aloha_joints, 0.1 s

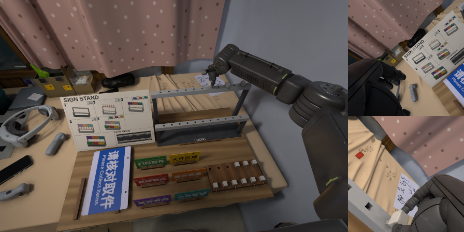R joints 76 38 -81 67 54 -58 35, 692 -266 357, 0 -11 -99, 100 -1 0, 7, tips 13 26 104, 13 53 105, 6 38 52, -9 35 47, -18 35 43. L joints 72 135 -45 141 114 -63 15, 266 385 582, 0 0 -100, -100 0 0, 81, tips 13 10 103, 18 -89 104, 3 -90 105, -11 -90 102, -24 -88 86. Torso joints 915. Base. Head -8 50. Camera 129 -10 821, 63 -9 -77, -14 -99 0
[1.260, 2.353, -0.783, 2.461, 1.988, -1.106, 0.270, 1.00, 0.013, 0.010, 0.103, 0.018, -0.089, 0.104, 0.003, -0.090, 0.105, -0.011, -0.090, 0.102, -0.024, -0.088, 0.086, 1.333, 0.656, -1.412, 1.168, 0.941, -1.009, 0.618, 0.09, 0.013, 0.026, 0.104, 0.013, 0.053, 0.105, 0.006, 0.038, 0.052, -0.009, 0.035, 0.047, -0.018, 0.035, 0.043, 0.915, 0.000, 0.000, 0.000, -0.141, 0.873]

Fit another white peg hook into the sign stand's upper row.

[1.260, 2.353, -0.784, 2.461, 1.988, -1.106, 0.270, 1.00, 0.013, 0.010, 0.103, 0.018, -0.089, 0.104, 0.003, -0.090, 0.105, -0.011, -0.090, 0.102, -0.024, -0.088, 0.086, 1.329, 0.657, -1.413, 1.169, 0.938, -1.005, 0.620, 0.00, 0.014, 0.037, 0.101, 0.015, 0.042, 0.102, 0.006, 0.038, 0.052, -0.009, 0.035, 0.047, -0.018, 0.035, 0.042, 0.915, 0.000, 0.000, 0.000, -0.140, 0.873]
